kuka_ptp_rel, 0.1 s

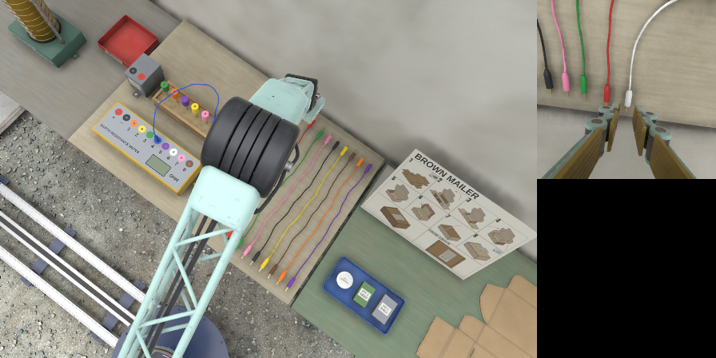R joints -9 57 87 -14 15 23, 1027 144 73, 37 0 -93, 0 100 0, 24. Torso joints 155. Camera 419 0 1282, 26 8 -96, 58 -81 9

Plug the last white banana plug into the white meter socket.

; hold
